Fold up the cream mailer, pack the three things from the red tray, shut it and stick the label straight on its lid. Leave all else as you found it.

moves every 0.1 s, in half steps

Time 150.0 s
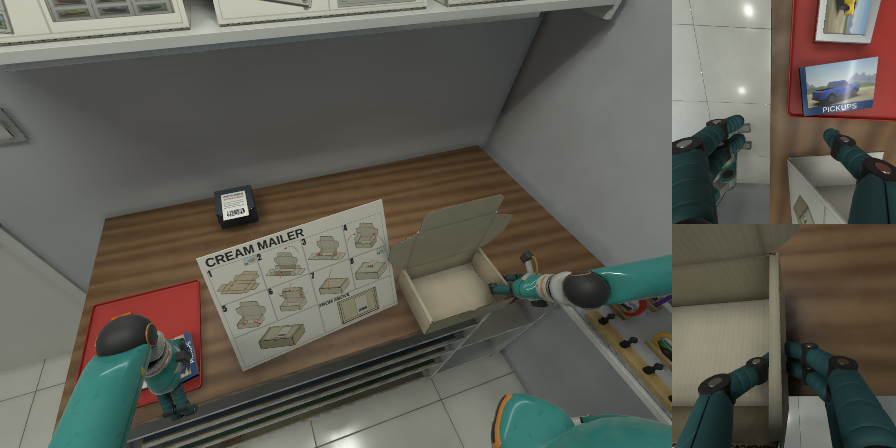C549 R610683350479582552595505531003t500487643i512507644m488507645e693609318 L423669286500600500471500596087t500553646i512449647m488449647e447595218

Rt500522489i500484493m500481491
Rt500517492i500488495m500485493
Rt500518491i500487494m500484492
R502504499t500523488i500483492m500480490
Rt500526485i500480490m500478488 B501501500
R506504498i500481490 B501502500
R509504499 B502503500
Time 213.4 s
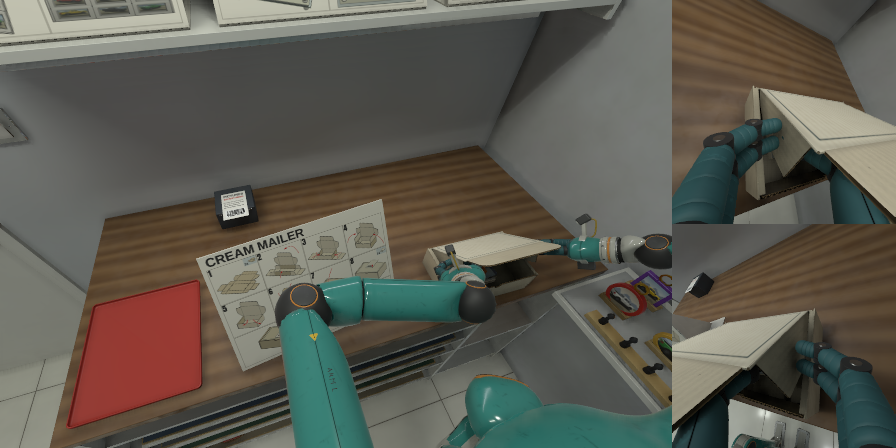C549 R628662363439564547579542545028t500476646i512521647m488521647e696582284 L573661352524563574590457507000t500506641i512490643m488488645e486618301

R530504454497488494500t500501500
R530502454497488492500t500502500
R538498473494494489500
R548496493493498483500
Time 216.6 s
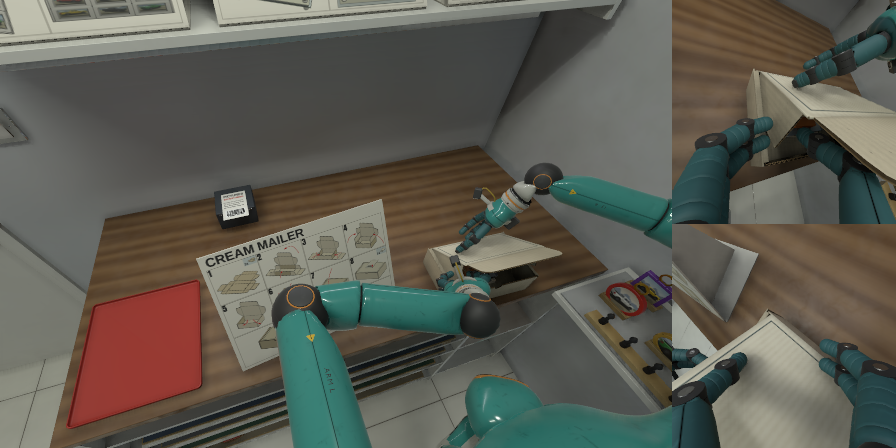C549 R587663372453588493550533580080t500450645i512547647m488547647e670607326 L574661342528565570591459503028t500524646i512480646m488477646e484618300

Rt500502500 L488496453489506508500t500500501m500501500
Rt500503500 L467496465486502511500t500498500i500499501m500502500
R499512504 L457494473482498511500
R497522509 L453492476480498512500t500503499i500495500m500497500
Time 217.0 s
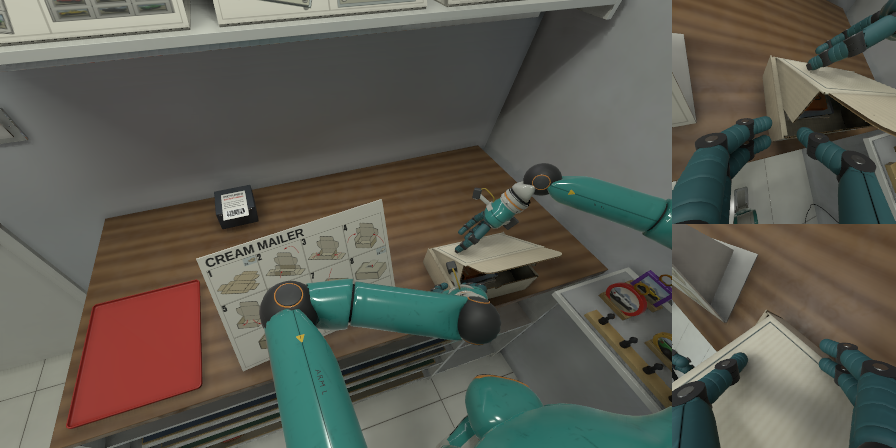C549 R587664373453588493550533580079t500451645i512547647m488547647e669607326 L567660334523575562594466506027t500523646i512479647m488478646e481614299

R498526513e491506506 L467486477479496508500t500504500i500495500m500496500e485464497
R498526513e489506506 L486478480481492506500t500502500i500497500m500497500
R499526514e489510506 L496472480482490503500t500506500i500493500m500493500
R497526515 L498472480484490501500t500503500i500497500m500497500
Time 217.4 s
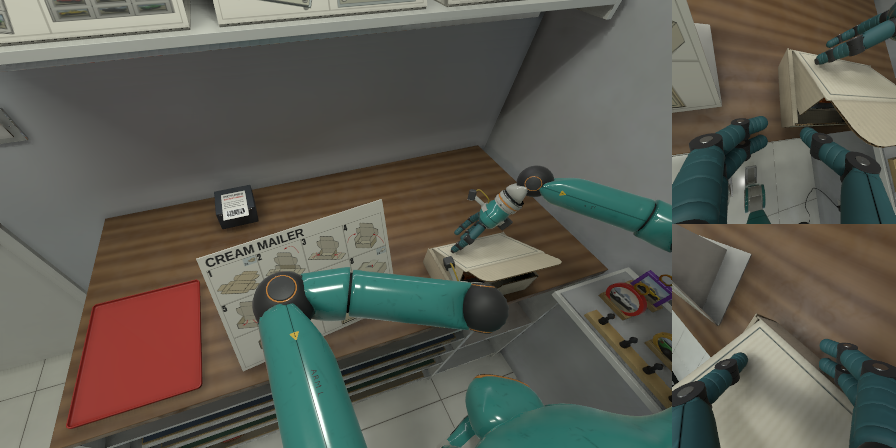C549 R586668376452588493550534580079t500451645i512547647m488547647e667609328 L564655329517583553594471516038t500528646i512473647m488473647e479606299

R498528511t500503501 L498476480482490501500t500510500i500491500m500491500
R501526506 L499472482482490503500t500503500i500497500m500497500
R502522502 L499472482482490503500t500510500i500490500m500490500
Rt500505501 L499474482482490501500t500503500i500497500m500497500
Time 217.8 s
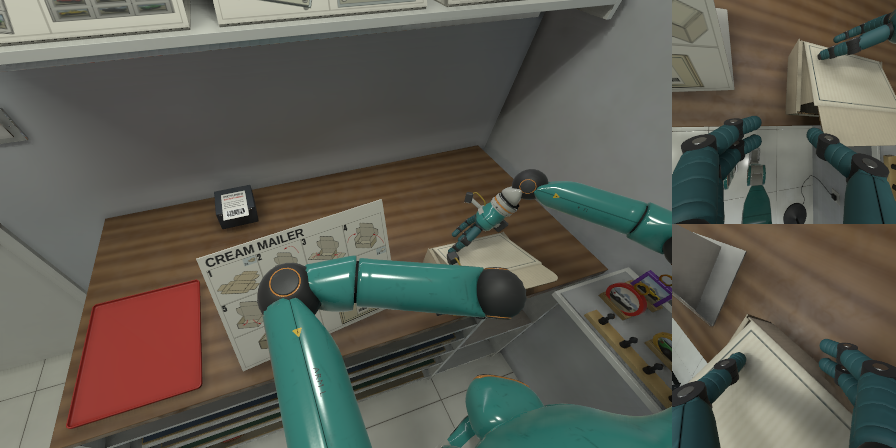C549 R586672377452588492550534580081t500449646i512547647m488547647e665611328 L563649324512590543593475527053t500536646i512466647m488466647e482602300

Rt500506500 L497474482484490501500t500510500i500490500m500490500
Rt500507500 L501476486484490503500t500509500i500491500m500491500
L537482501487492506500
Rt500507500 L579490520494494509500
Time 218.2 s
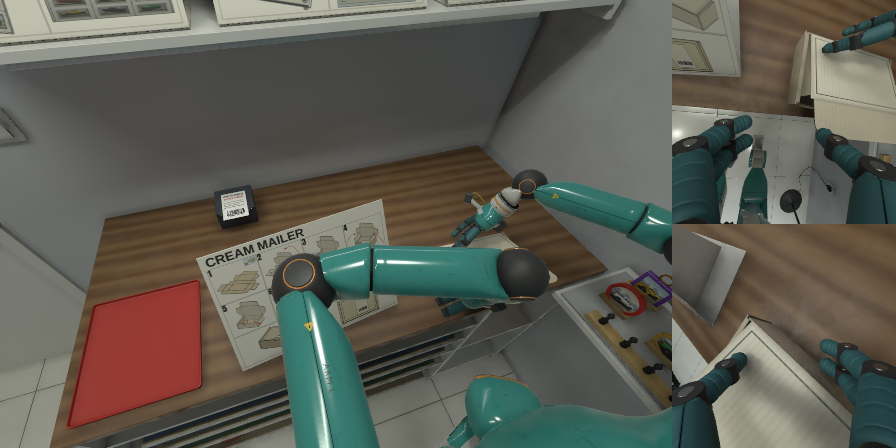C549 R586672377452588492550534580080t500450645i512547647m488547647e665611328 L568645323507594534592481535071t500545646i512457647m488457647e488598302

Rt500507500 L601494531496496511500
L603498530496496513500
L601502531498496513500
Rt500508500 L601506531498496511500
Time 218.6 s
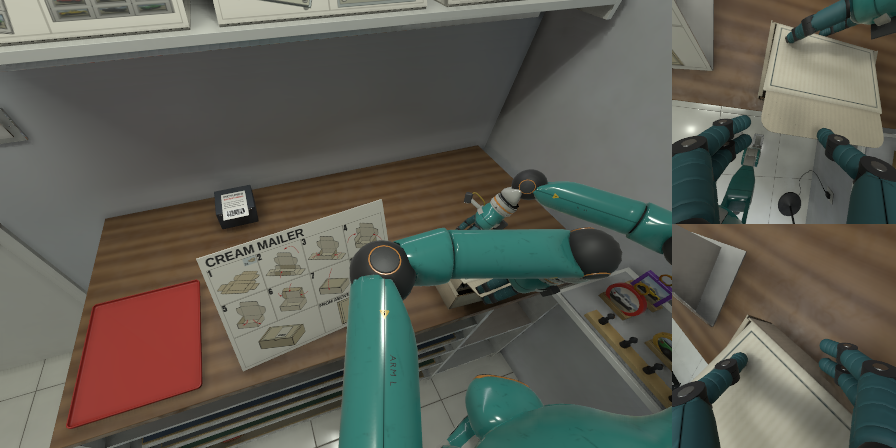C549 R586672377452588492550534580079t500451645i512547647m488547647e665611329 L590644329497595531592491539072t500546646i512456647m488456647e515594304

L599516531498498511500
L593526530500498510500
L558520520501498506500
L522508508
